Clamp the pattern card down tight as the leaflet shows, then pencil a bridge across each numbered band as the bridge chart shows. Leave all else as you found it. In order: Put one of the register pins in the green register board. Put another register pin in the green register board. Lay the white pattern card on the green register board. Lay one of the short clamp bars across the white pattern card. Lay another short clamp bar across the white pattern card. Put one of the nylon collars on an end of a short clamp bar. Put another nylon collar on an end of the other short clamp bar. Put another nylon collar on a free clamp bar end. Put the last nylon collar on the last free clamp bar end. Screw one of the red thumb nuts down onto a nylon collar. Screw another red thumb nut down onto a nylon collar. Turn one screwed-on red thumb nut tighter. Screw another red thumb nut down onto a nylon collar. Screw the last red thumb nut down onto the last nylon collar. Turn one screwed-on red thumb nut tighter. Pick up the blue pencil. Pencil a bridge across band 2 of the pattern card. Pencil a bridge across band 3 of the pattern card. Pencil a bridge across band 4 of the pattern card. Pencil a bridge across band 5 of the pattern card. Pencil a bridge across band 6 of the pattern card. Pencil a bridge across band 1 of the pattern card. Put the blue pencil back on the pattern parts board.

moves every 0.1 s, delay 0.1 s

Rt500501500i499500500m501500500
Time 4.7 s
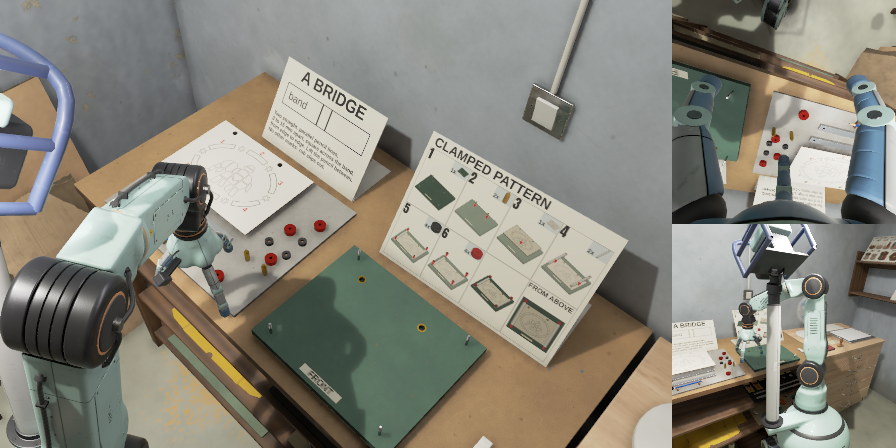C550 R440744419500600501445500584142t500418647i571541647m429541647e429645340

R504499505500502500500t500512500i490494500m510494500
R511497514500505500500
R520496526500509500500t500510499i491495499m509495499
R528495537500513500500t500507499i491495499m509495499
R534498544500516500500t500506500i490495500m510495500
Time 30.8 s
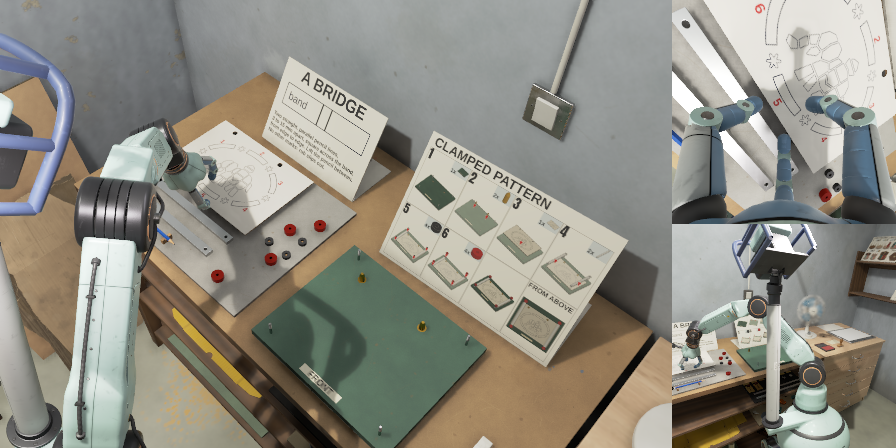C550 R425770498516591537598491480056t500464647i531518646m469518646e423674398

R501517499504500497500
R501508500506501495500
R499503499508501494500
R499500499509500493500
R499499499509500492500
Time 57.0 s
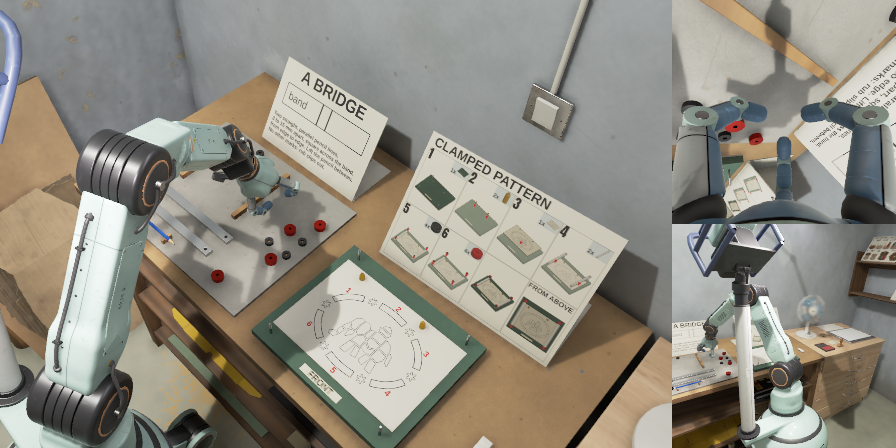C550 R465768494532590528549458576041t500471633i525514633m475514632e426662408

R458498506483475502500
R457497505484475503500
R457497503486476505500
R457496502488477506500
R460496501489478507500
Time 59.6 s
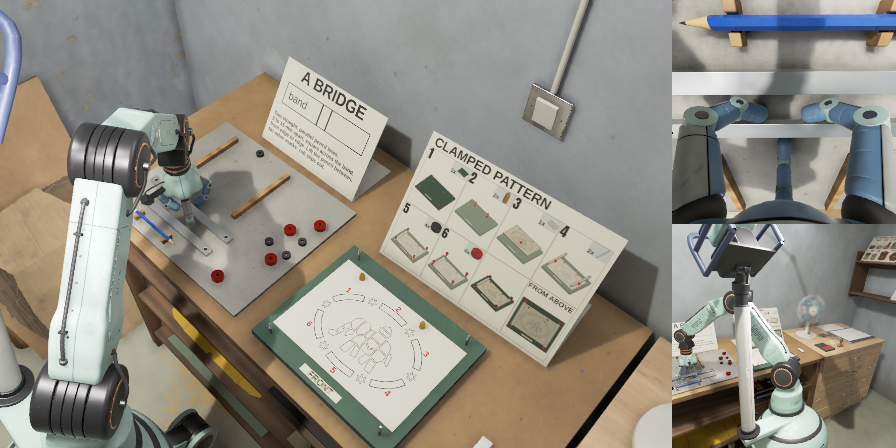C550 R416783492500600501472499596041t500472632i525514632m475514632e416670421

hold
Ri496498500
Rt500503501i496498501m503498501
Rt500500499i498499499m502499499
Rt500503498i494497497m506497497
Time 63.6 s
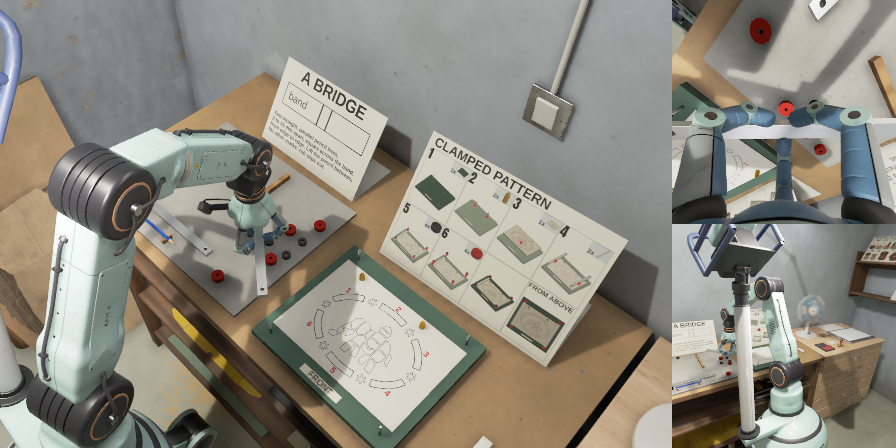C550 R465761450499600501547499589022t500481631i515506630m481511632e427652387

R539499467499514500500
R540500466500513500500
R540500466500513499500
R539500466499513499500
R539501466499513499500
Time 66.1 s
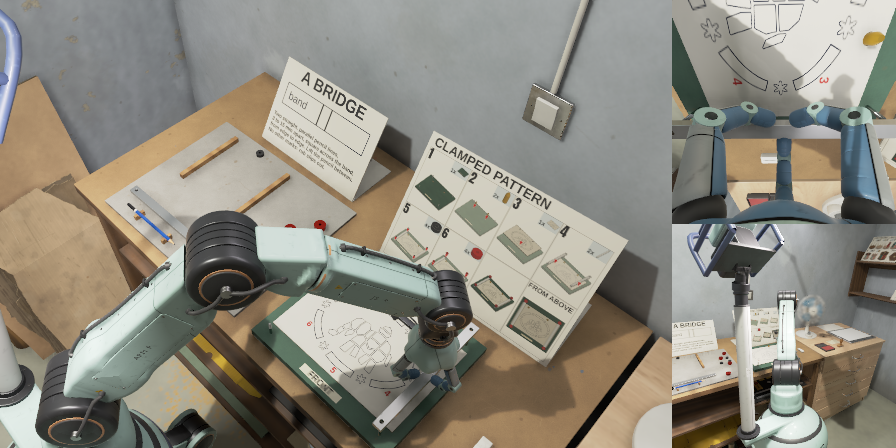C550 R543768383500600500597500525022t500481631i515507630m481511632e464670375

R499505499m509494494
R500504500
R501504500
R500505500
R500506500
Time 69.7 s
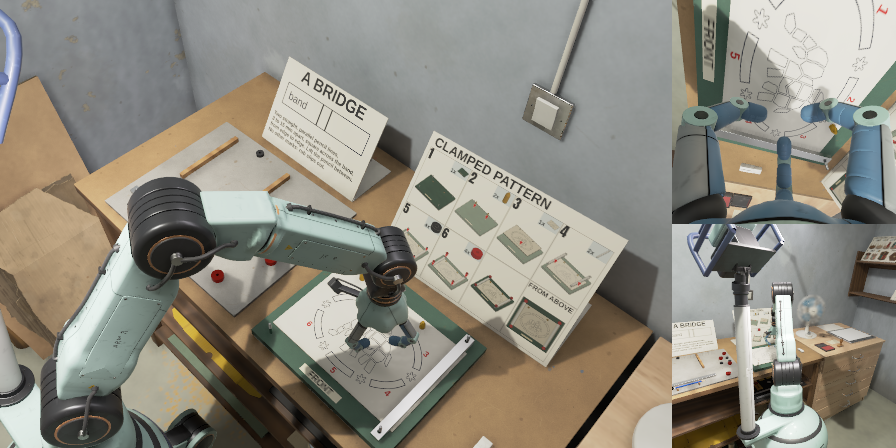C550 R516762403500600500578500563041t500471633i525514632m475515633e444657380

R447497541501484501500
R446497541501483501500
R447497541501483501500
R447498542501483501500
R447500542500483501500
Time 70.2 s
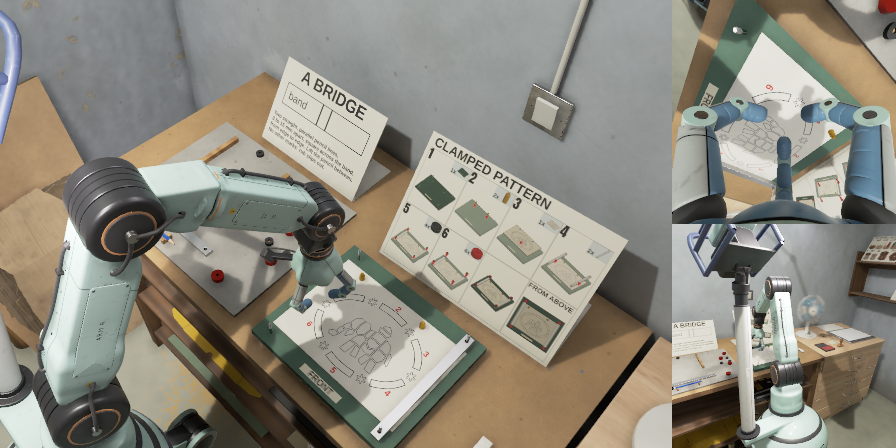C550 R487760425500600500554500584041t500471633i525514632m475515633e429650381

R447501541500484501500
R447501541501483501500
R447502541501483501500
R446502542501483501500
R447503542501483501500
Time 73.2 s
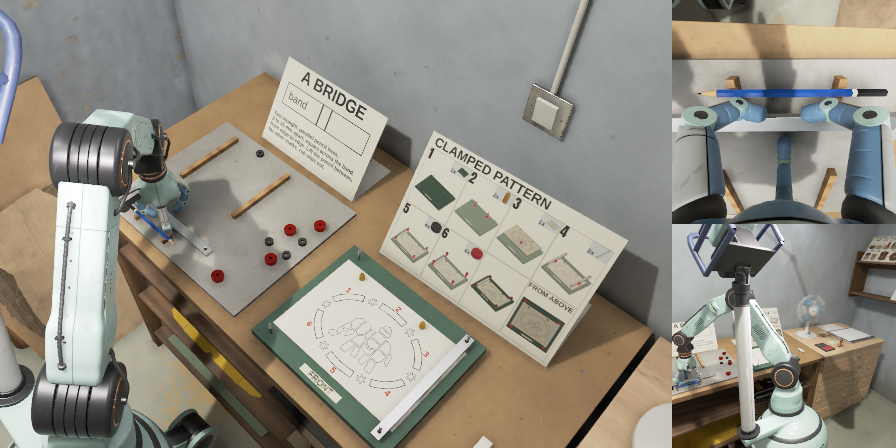C550 R405781486499600501471499596042t500471632i525514632m475515633e412665417

R501503502
R503502504
R506502506501500500500
R507503507
R506502505t500501499i497499499m503498499
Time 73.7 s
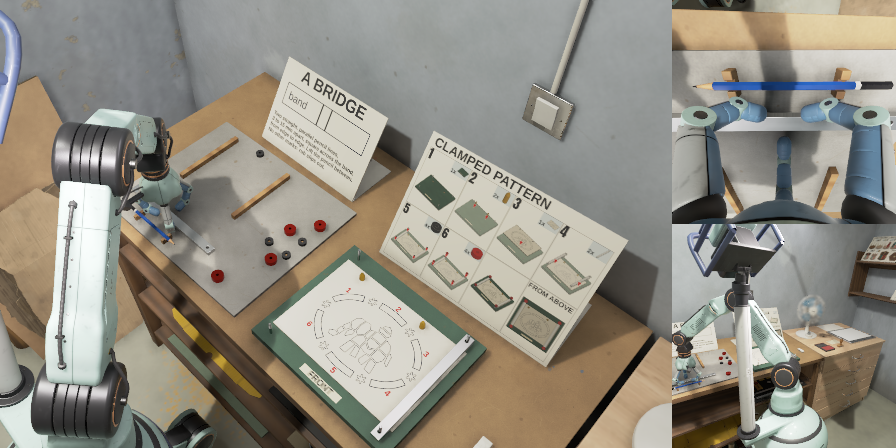C550 R407781488499600501471499596042t500471633i525514632m475515633e413667418

R504500499t500503498i494497497m506497497
R503501494i496498498m504497498
R502504495t500499501i502501501m497501501
R500506499
R500504500i504502502
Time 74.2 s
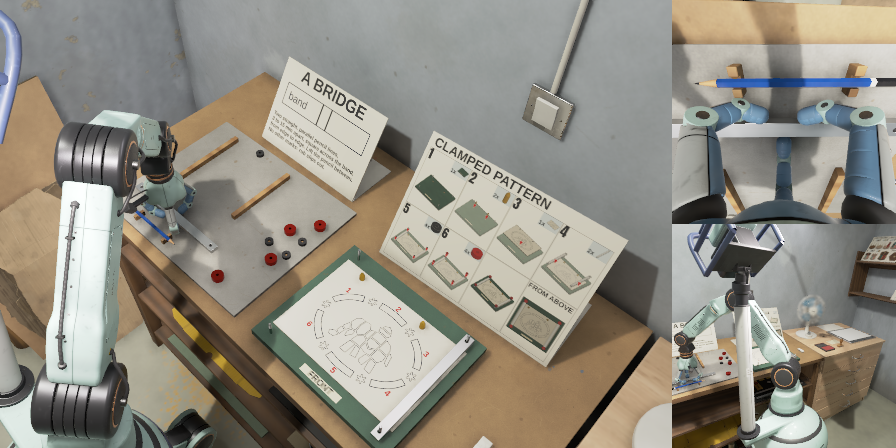C550 R408783487499600502471498596038t500472632i523513632m477513632e413667418

R500502500m498502501
Rt500505501i497498501m503499501
hold
Ri496498501m504498501
Rt500499500i499499500m501499500
Rt500502499i495498498m504498498
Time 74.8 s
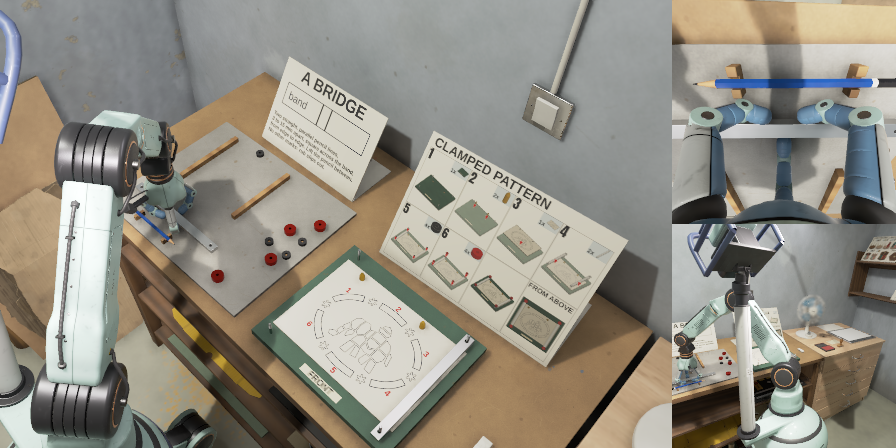C550 R408783487499600502471498596031t500477632i521512632m479512632e413666418

Rt500505498i492496496m508496496
Rt500506498i492496496m508495496
Rt500505498i493496496m508495496
Ri494498497
R500502500
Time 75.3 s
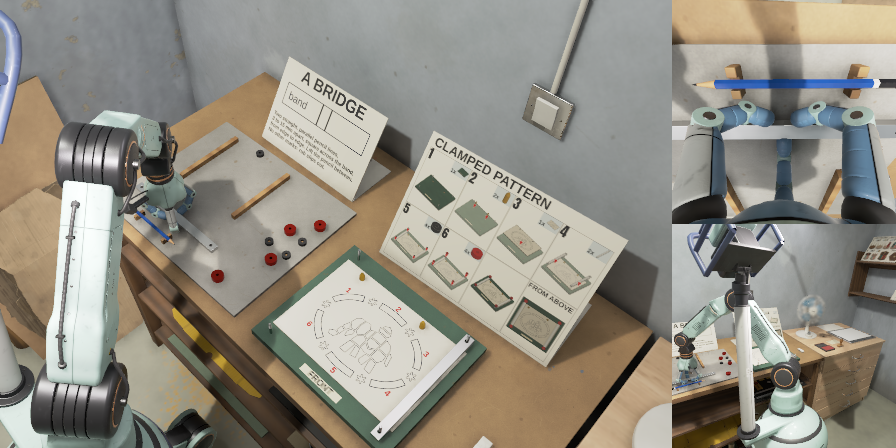C550 R408783487499600502471498596023t500480631i516507629m481511631e413667418

R500503500
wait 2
R500501500
R500497500
R500492500
R500487500
R500483500
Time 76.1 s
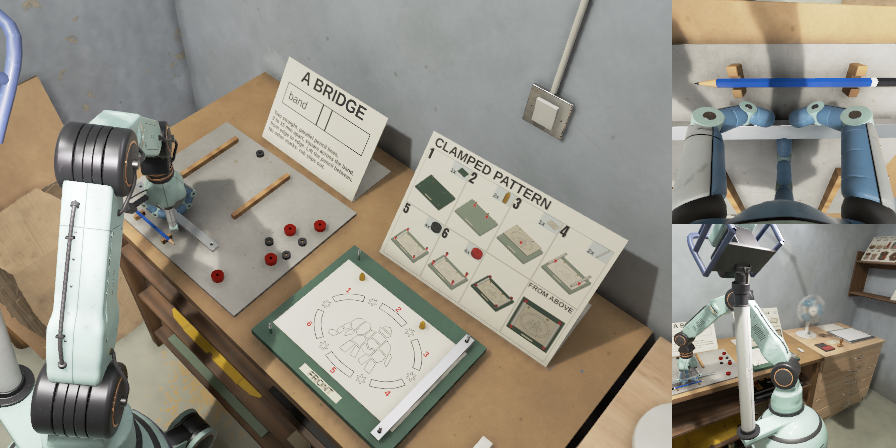C550 R408781487499600501471498596023t500480631i515506629m481511631e413665417

R500482501
R500488500
R499496500
hold
hold
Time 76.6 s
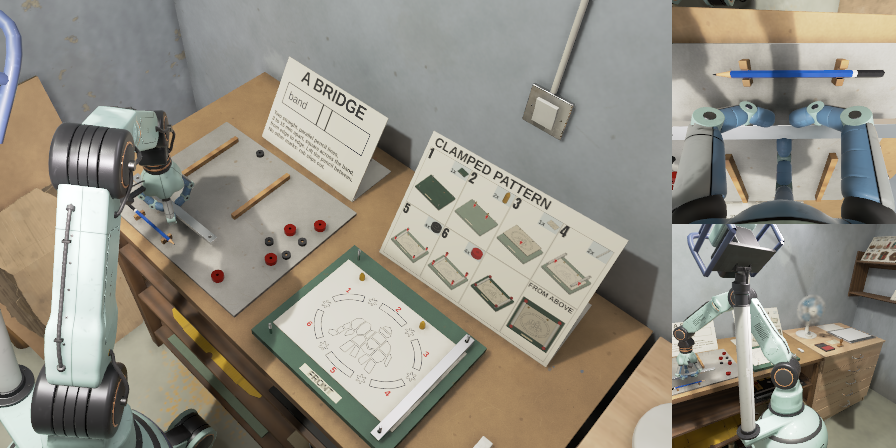C550 R408775487499600502471498596023t500480631i515506629m481511631e413664415

R501488500499497500500
R502477499499494499500i495501498
R506471495499490499500
R513471491499486499500
R523481486500484500500
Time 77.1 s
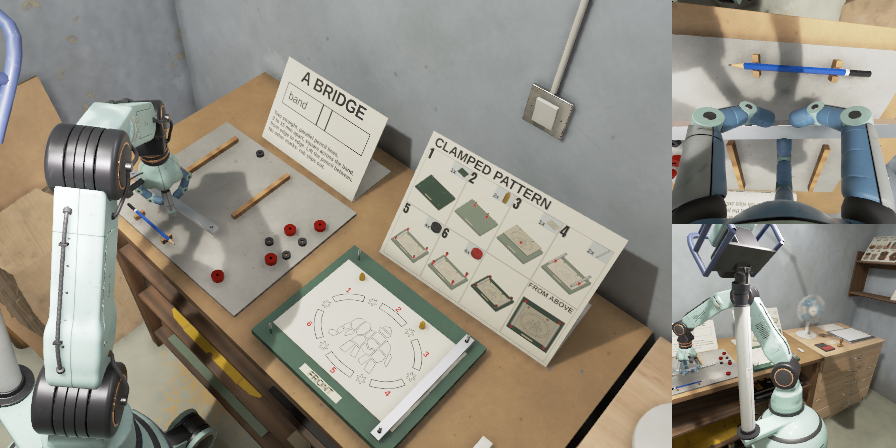C550 R410766485500600500461500592023t500480631i515506629m481511631e414660409

R530491481500482500500
R533497479500482500500t500503499
R533498479500482499500
R533497479499482499500
R533497478499482500500
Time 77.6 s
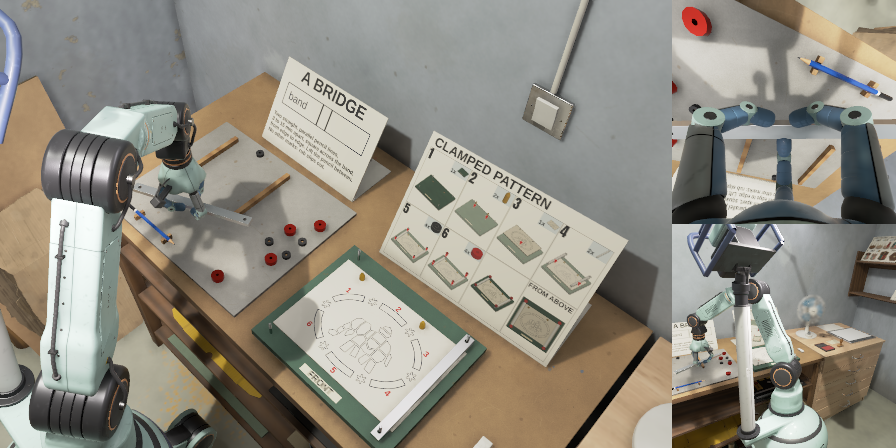C550 R426762475501600500432500574023t500481631i515506630m481511631e419655399

R533498478500483500500
R534498478500482499500i495502498
R534498478499482499500
R535498478500483500500
R536500477500483500500
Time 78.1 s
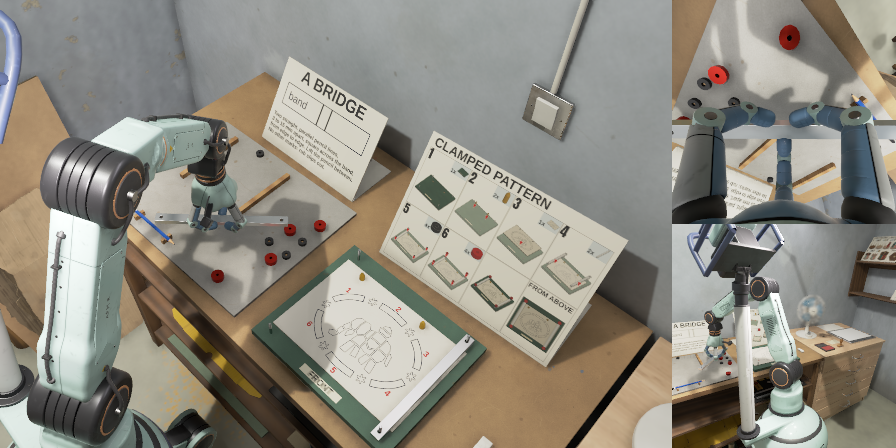C550 R445761463501600500412501547022t500481631i515506630m481511631e423652392

R537500476500482499500m509494495
R539500475500482499500
R539500474499482499500
R541501473499482499500
R541502473500482499500
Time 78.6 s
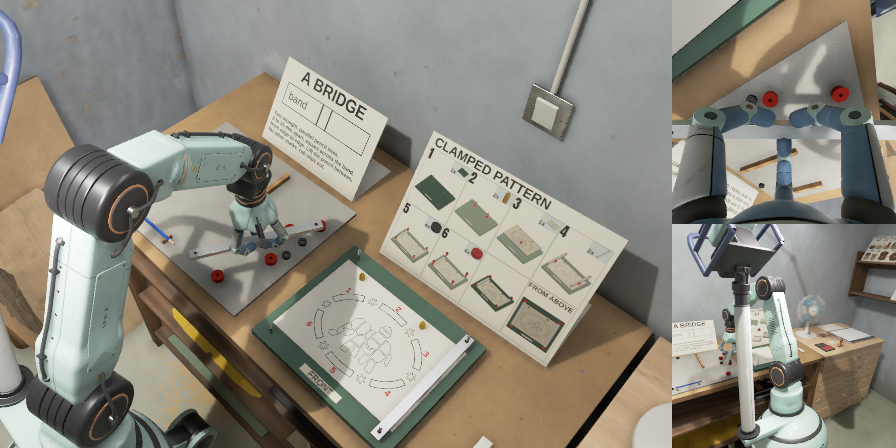C550 R466761449501600500401501516022t500481631i515506630m481511631e427652387

R542502473500482500500
R543502473500482500500
R541504474500483499500
R537506476500485499500
R524511484499490499500
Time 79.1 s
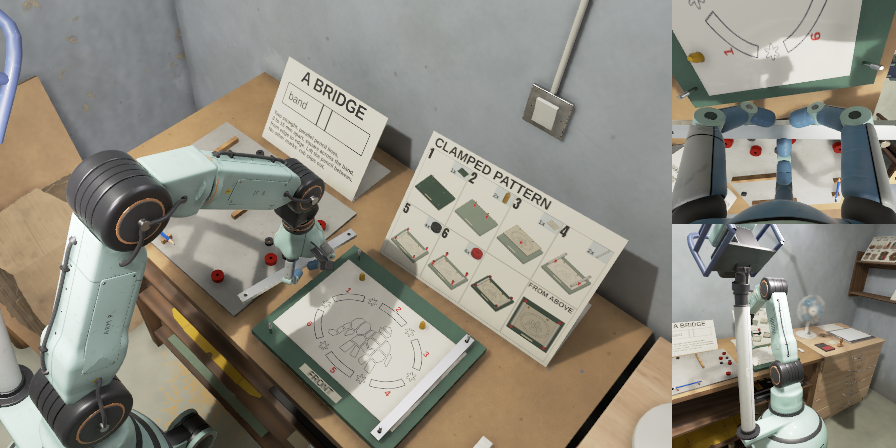C550 R488763435501600501401501483022t500481631i515506630m481511631e434654386

R511516493499495499500
R503511498
R500504500m509495495
hold
hold
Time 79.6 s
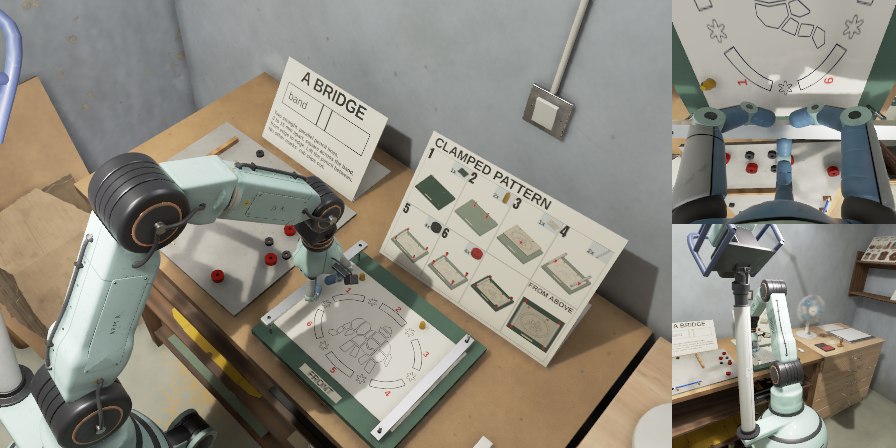C550 R493768431501600501403501476022t500481631i515506630m481511631e437655387

R500501501501499499500
R499504501i495502498
R499505501501499499500
R500505500
R500504500
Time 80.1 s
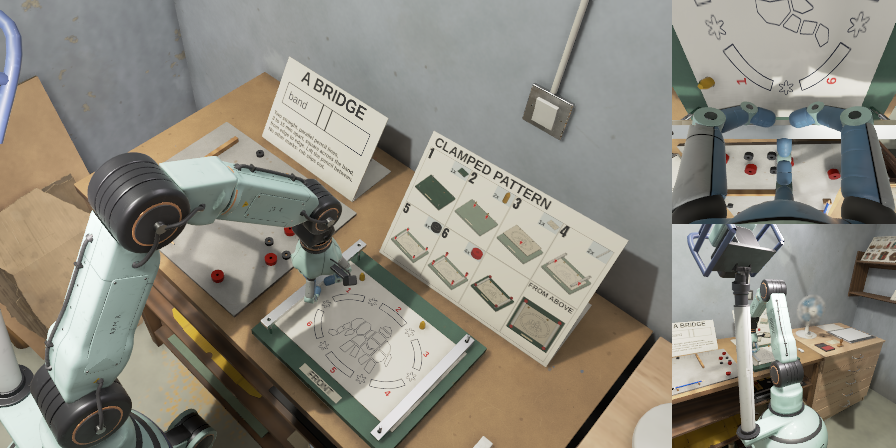C550 R493770432503600502403503475022t500481631i515506630m481511631e437656388

R500505500
R500505500
R500505500i495503498
R500503500
R500501500
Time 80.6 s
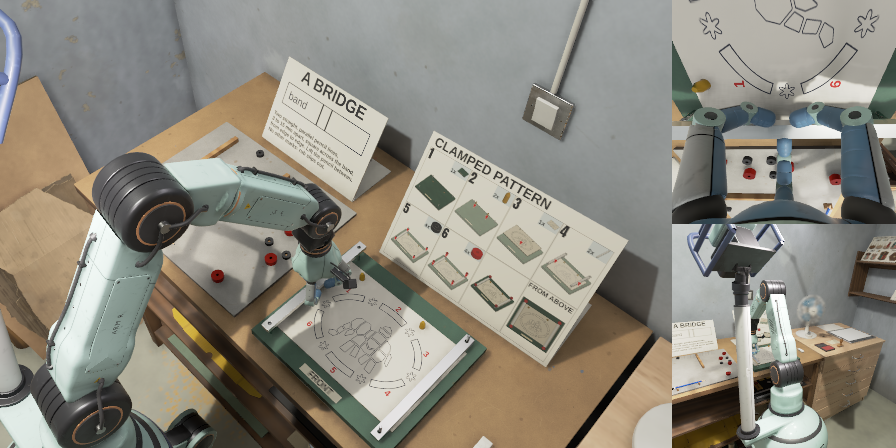C550 R493773432503600502403503475022t500481631i515507630m481512631e438656389

hold
hold
R500505500499500501500
R500510499498501501500
R500511500
R500510500499500500500
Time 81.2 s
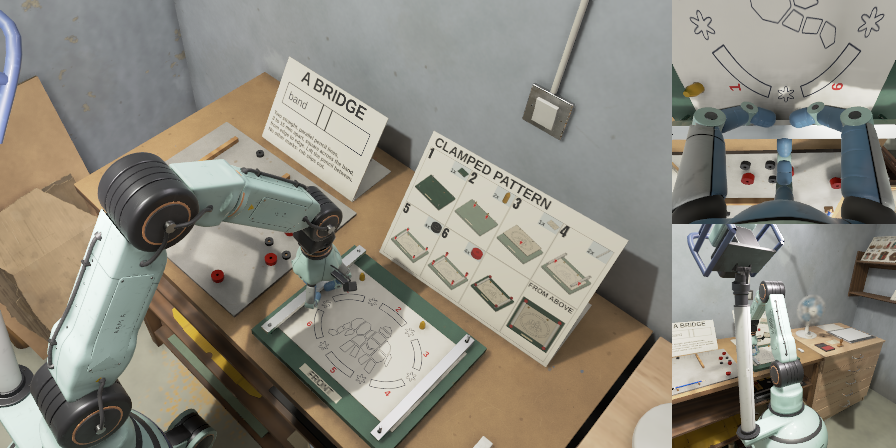C550 R493776432502600500403502476022t500481631i515507630m481512631e440658390

R500508500
R500505500i496501499m507496497
R500503500t500501500i499501500m502498499
Rt500499500i501501500m499500500
Rt500496500i503502500m497501500
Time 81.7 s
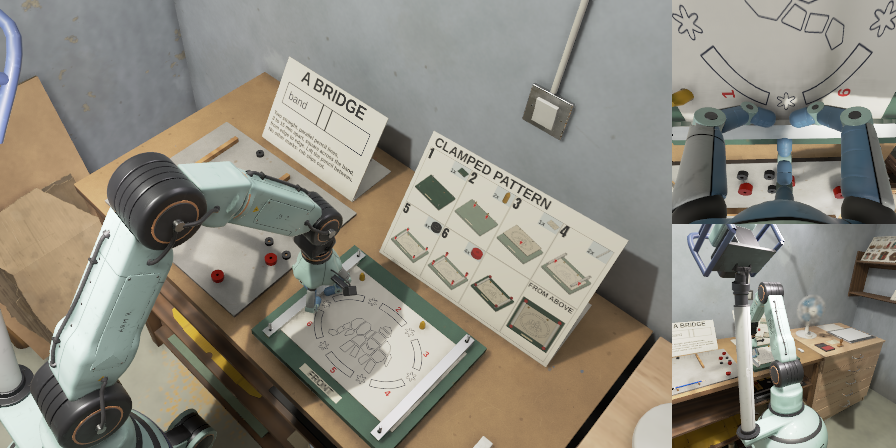C550 R493779432502600499403502475023t500481631i515507630m480512632e441659391

Rt500495500i504502500m496502500
Ri503502500
hold
Rt500498500i502502500m499500500
Rt500498501i503503502m501499501
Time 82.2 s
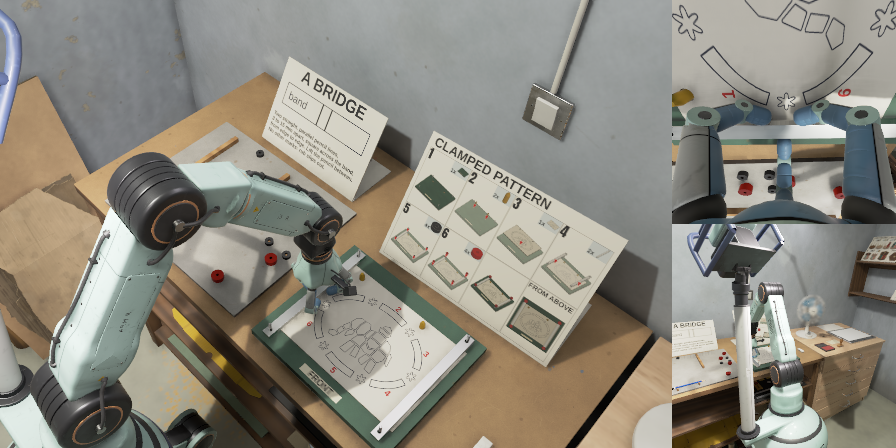C550 R493779432502600500403502475033t500476631i519509630m476514632e441659391

Rt500498501i503503502
hold
Ri501502501
hold
R500498500500501500500t500500501
R500491500500508500500t500503499i497498499m504498498
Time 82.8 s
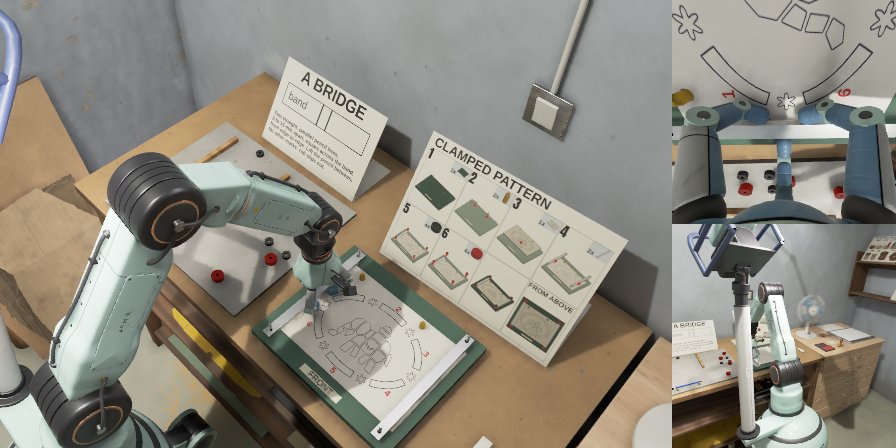C550 R493779432502600499403502476036t500474632i522513632m478513633e441659391

R500483500500517500500t500506498i493496497m507496496
R498474502500527500500t500507497i491495495m509495495
R496470507500535501500t500500501i500500501m500500501
R489476519500540501500i504502503m496502503
R481486531500542500500
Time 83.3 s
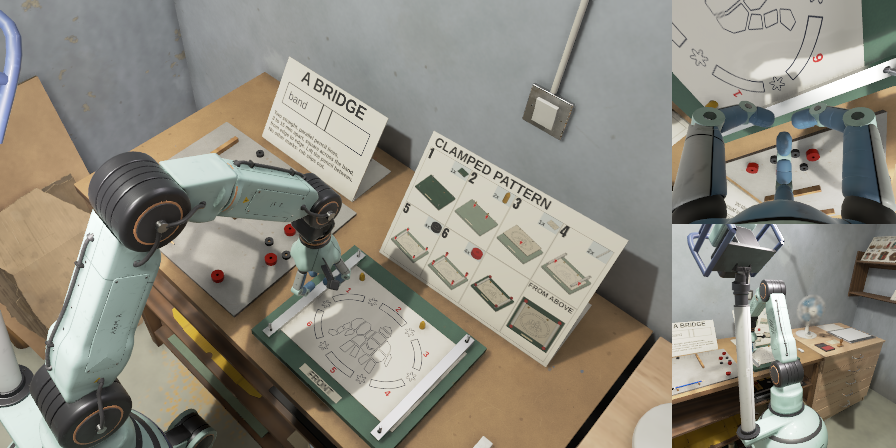C550 R491766435501600499404501529026t500478632i518510631m482510631e436656389

R476493538500545500500
R475498540501545500500
R476504538501545501500
R477508535500544501500
R483515527500541500500
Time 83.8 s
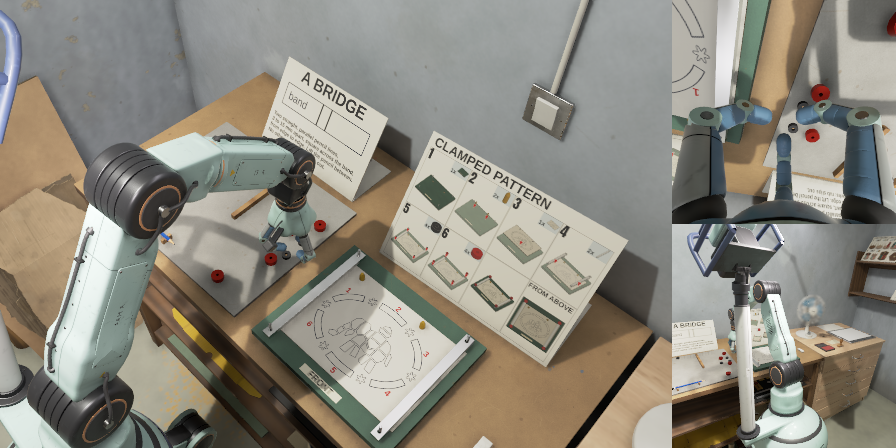C550 R478766456500600499457501590030t500477632i520511632m480512632e434658396

R490522516501537500500
R496522506501528500500
R499518502501520500500
R500511500501510500500
R500504499500503501500
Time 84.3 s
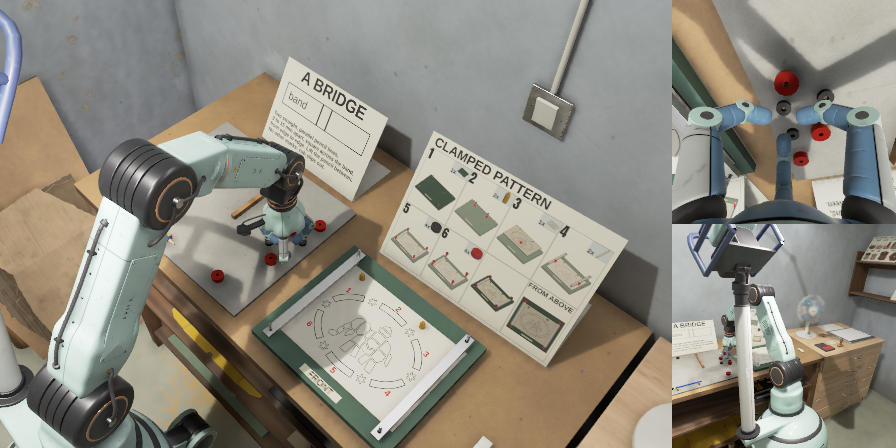C550 R475776460500600500502500600030t500477632i520511632m480512632e436662402

hold
R500500500500500500500
hold
hold
R500507500
R500514500
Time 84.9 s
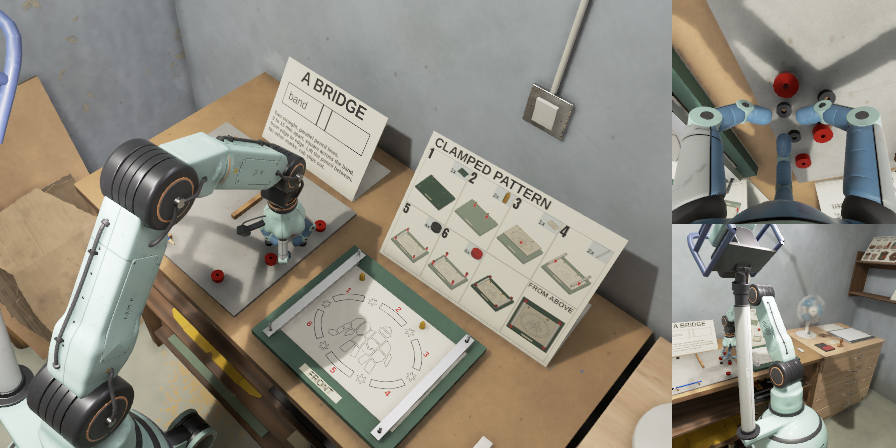C550 R475777460500600500503500600030t500477632i520511632m480512632e437663402

R500517500
R500514500501499500500
R500508500
hold
hold
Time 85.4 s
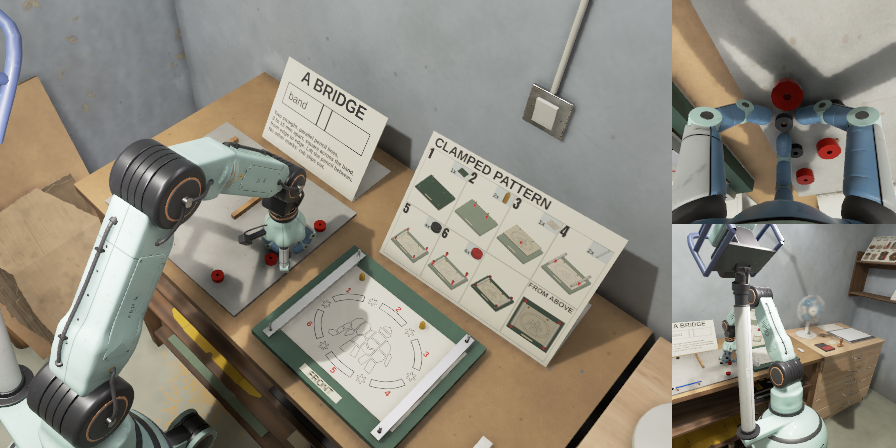C550 R475783460500600501502499600030t500477632i520511632m480512632e438665404

Rt500506500i496498500m504498500
hold
Ri496498500
Rt500503500i496498500m504498500
Rt500503500i496498500m504498500
Rt500503500i496498500m504498500
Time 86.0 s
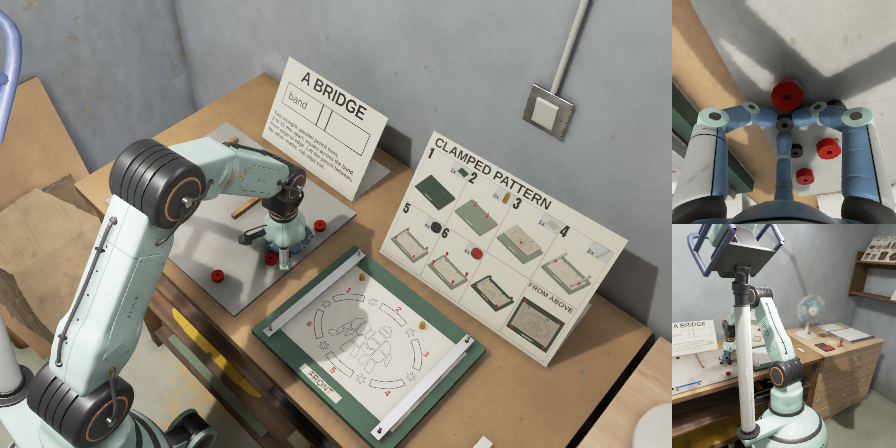C550 R475783460500600501502499600019t500483632i515509633m485509632e438665404

Rt500498500i500499500m504498500
Rt500500499i498499498m501499499
Rt500503498i495497497m503498497
Rt500505498i494497497m504498497
Rt500504498
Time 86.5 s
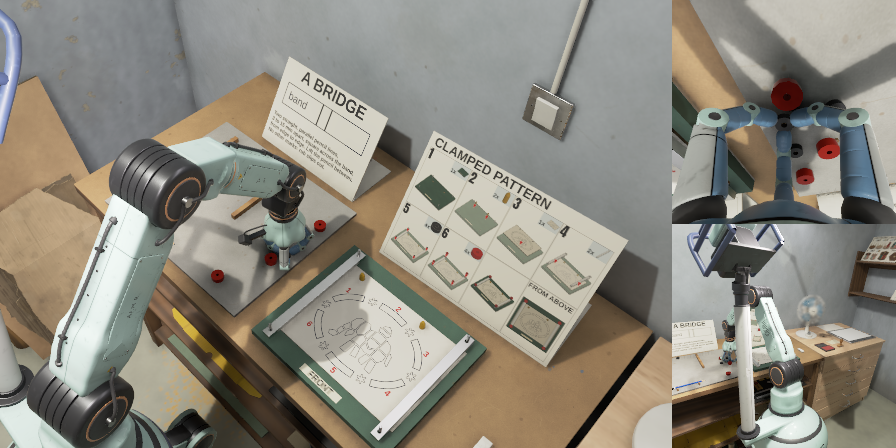C550 R475783460500600501502499600016t500484632i514508632m487508632e438665404

hold
hold
R500488499
R502475498
R511464493
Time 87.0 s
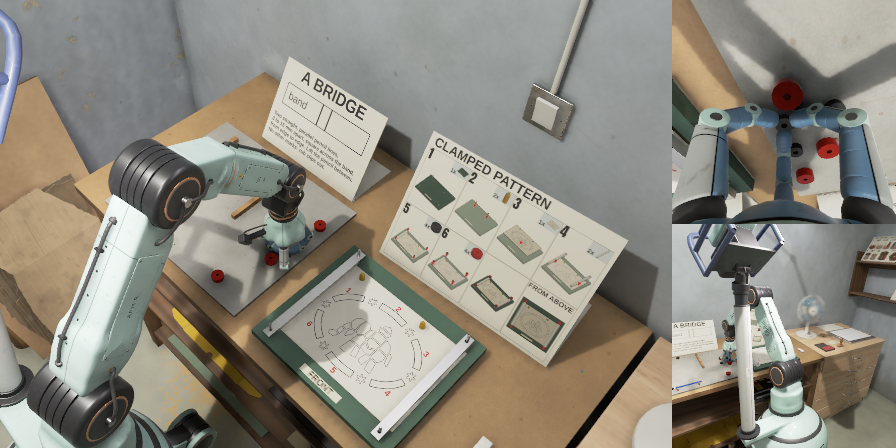C550 R475779460500600501502499600015t500484632i513508632m487508632e437662402

R523460486
R538469477
R550482470i494497496m505497497
R555491467t500504498i494496496m506497496
R557495466m506496496
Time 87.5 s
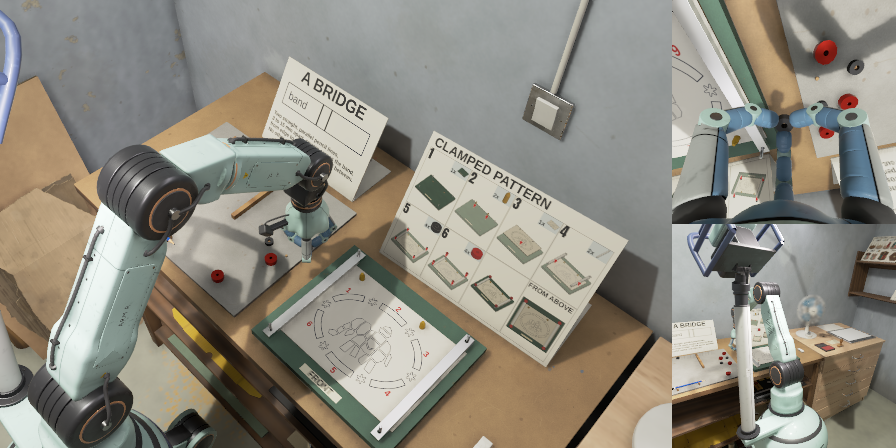C550 R493764449499600501502499600015t500484632i513508632m487508632e441660394

R557497466i494496496
R556498466
R556499466
R557501465
R557503466
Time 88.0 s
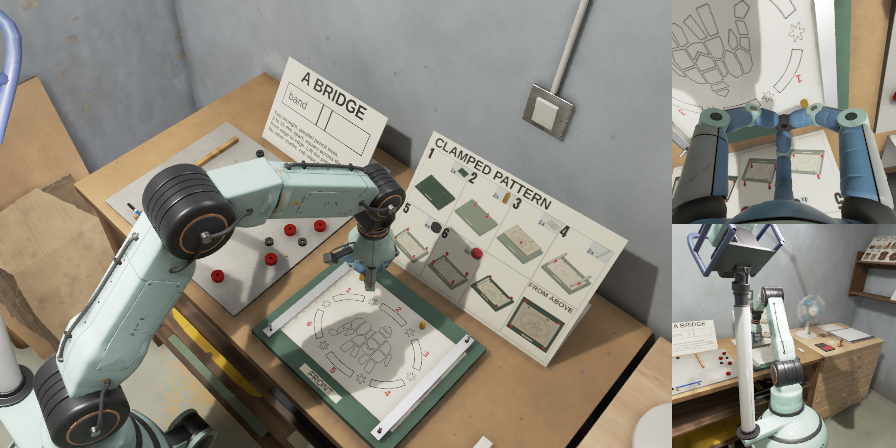C550 R524762430499600501502499600015t500484632i513507632m487507632e456668391

R556504466
R556505466
R555506466
R552506468
R545506473
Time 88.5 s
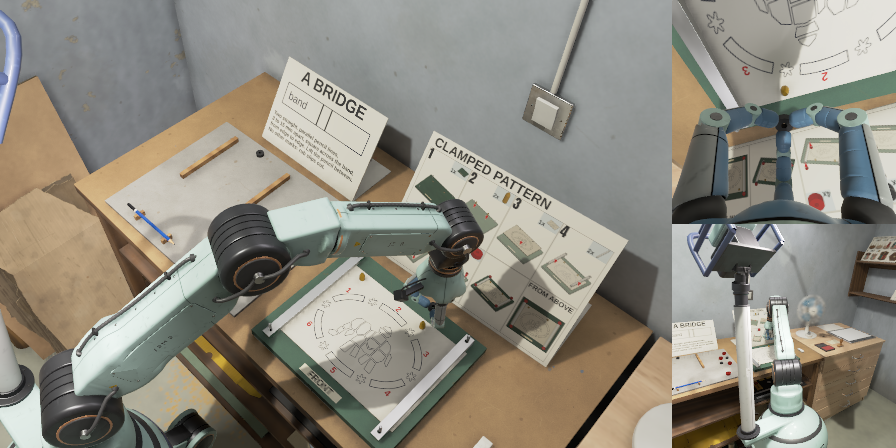C550 R554764411499600500502500600015t500484632i513507632m487507632e476687385

R531510482
R517513490
R507509496i495497497m505498497
R502503499500500499500t500503498i496498497m504498498
hold
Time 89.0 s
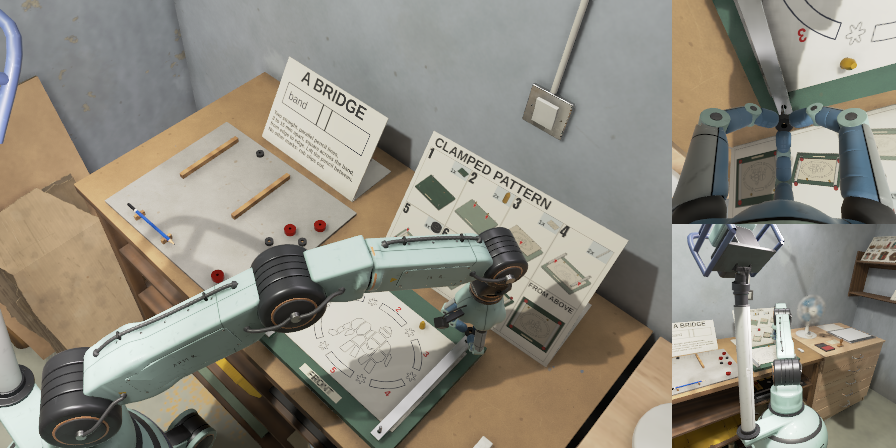C550 R566769404500600500502500600015t500484632i513507632m487507632e483698382

hold
R500501500
R500504500
R500506500
R500506501
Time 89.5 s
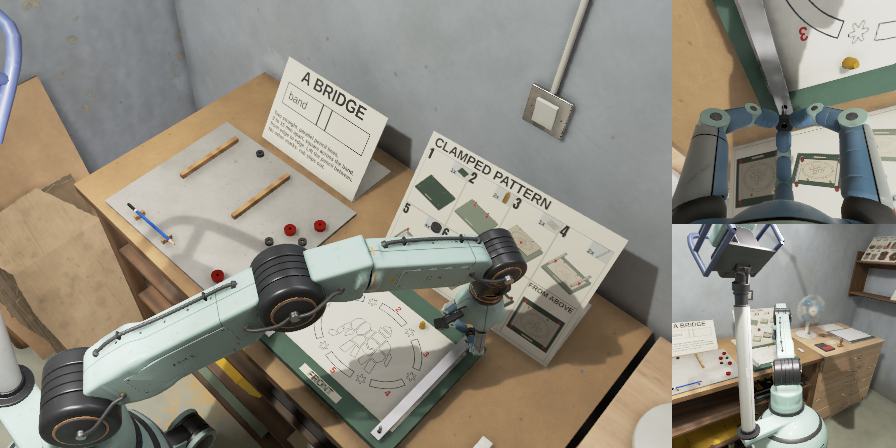C550 R566770404500600500502500600015t500484632i514508632m487507632e483698382

R500505501
R500505500
R500507500i495497498m505498497
R500500500t500503499i494496497m506497496
Rm507496495
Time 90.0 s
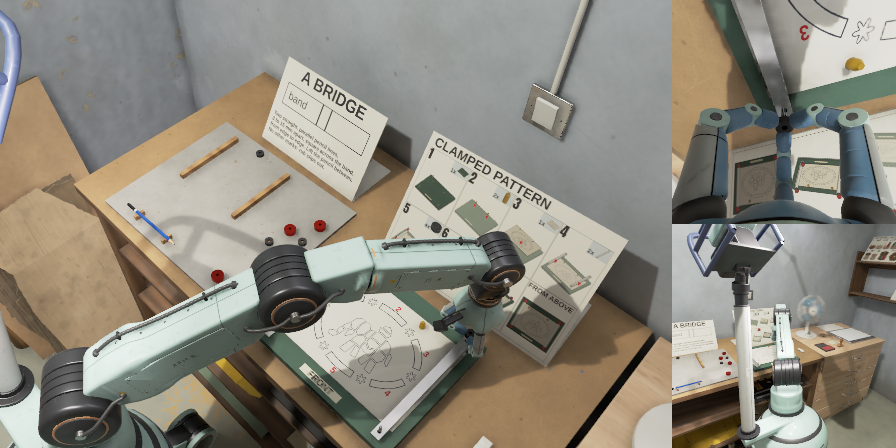C550 R566772404500600500502500600015t500485631i513507632m486508632e483698383

hold
Rt500504498i494498497
hold
hold
Rt500502499i496499498m504498498
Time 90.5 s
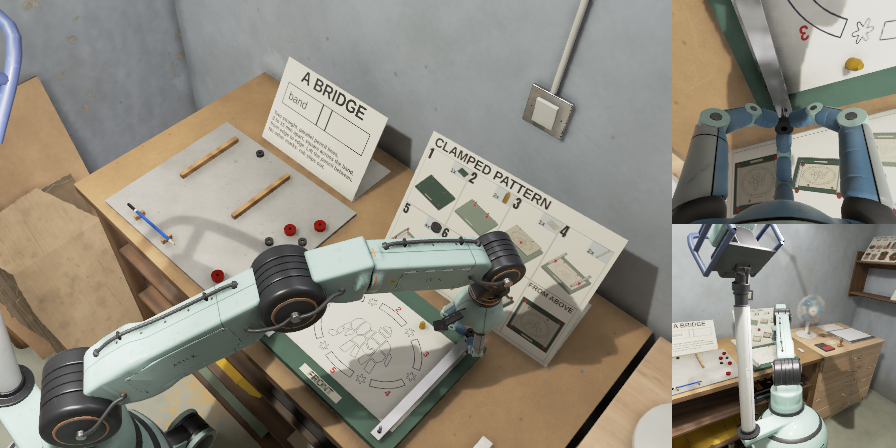C550 R566771404500600500502500600014t500485632i513507632m487508631e483698383

R499499499
R498499498500501500500
R499501498
R500504499
R500505500
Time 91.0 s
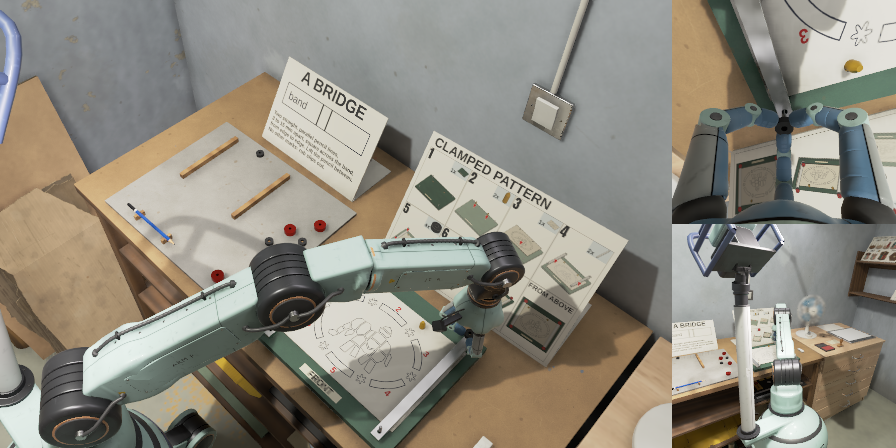C550 R566771404500600500502500600015t500484632i514507632m486508632e483697382

R499505500
R499505500
R500505500
R500506500
R500506500
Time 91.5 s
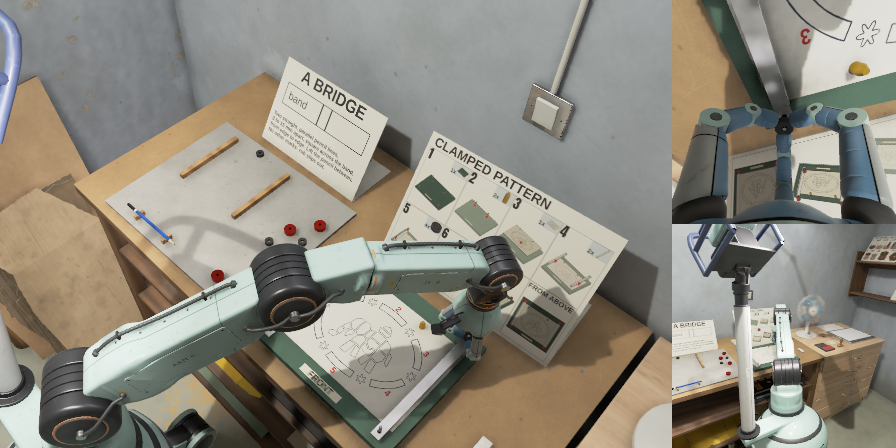C550 R566774404500600500502500600015t500484632i513507632m486508632e483698383

R500506500
R500505500
R500504500
R500504500
Rt500503498i495499497m505496496
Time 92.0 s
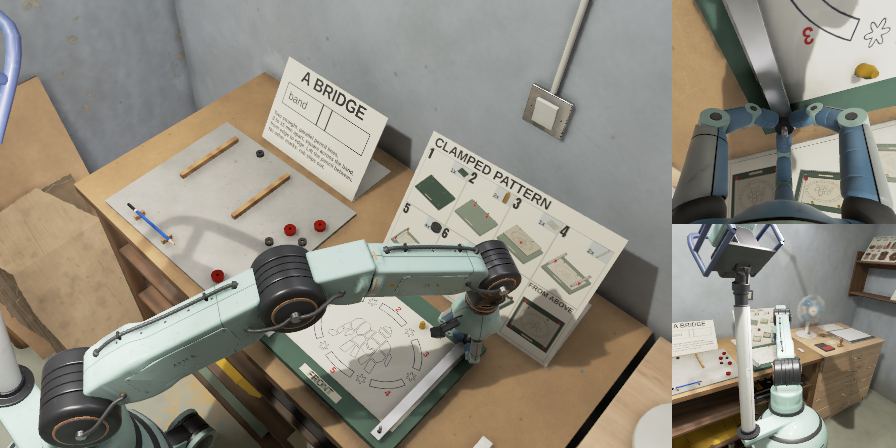C550 R566776404500600500502500600015t500485632i513507632m486508631e483698383

Rt500504498i494498497m506496496
R500500500
hold
hold
hold
hold
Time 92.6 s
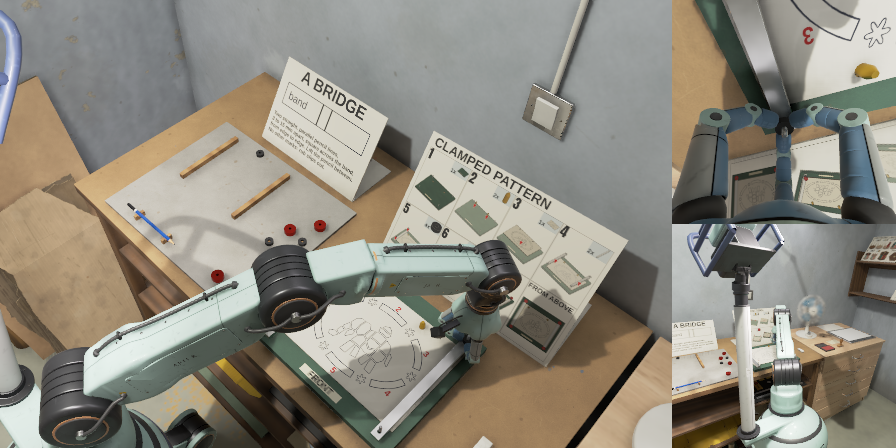C550 R566776404500600500502500600014t500485631i513507632m486507631e483698383

hold
R500499500t500502499i496499498m504497498
R501497500
R501495500
R501494500
R501494500
R501494499500499500500
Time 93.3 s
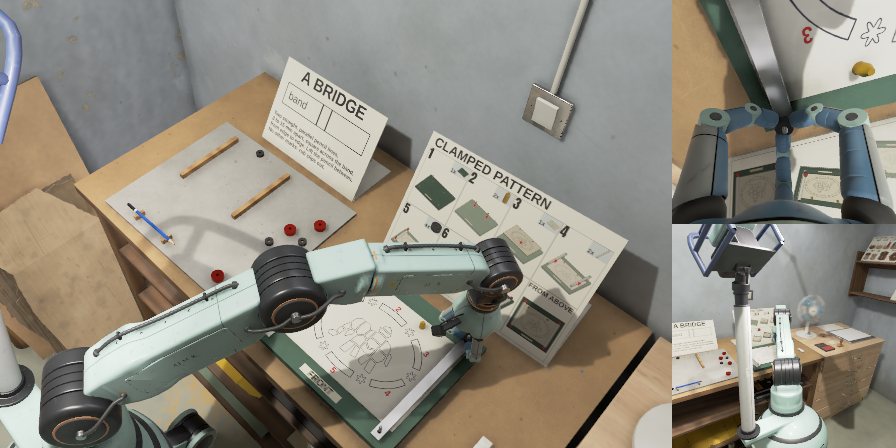C550 R566774404500600500502500600015t500484632i513508632m486507632e483698383

R502494499
R502494499
R501495500t500503499i494497497m505498497
R501494500t500503498i493496496m506498496
R501496499t500503499i494496497m505499498
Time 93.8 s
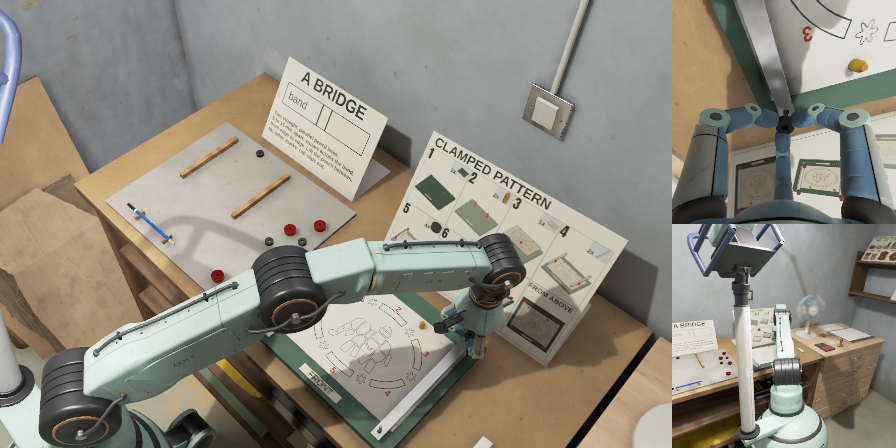C550 R567771404500600500501500600015t500485632i514509632m487506631e483698382

R501501499t500502499i496497498m504500498
R500504500
R500505501
R500505501i495497497
R500506500
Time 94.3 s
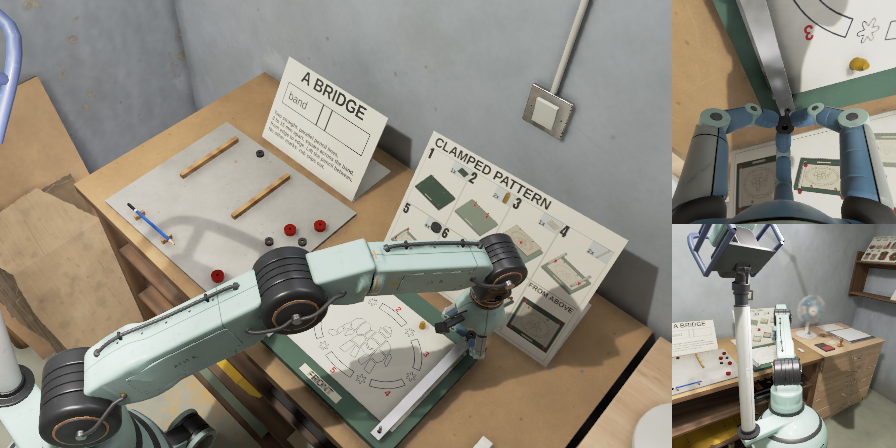C550 R567772403500600500502500600015t500485632i514508632m487507631e484699382

R500508500t500503499i494496497m505499498
R500509500t500503498i494496496
R500508500t500504498m506499498
R500505500t500503498i495497497m504497498
R501505499t500503499
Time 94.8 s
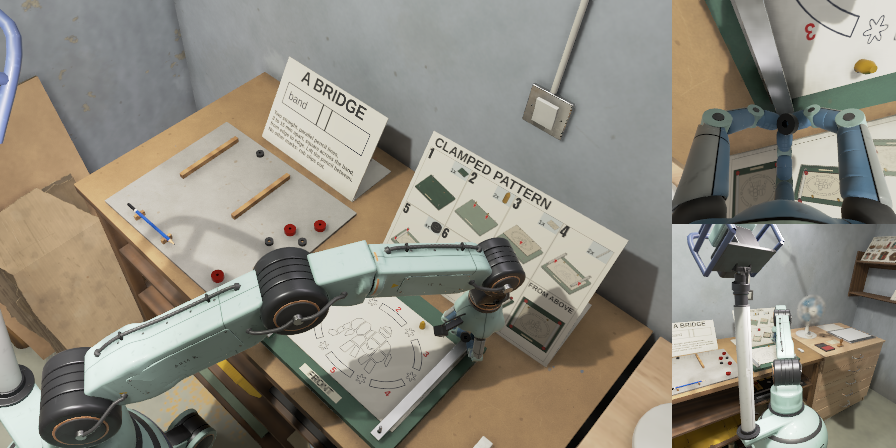C550 R567775404500600500501500600006t500488630i510506630m492506629e484700383

R501505499t500502500i495498499
R501504499i495497499
Rt500501500i495497498m502499500
hold
R501500500
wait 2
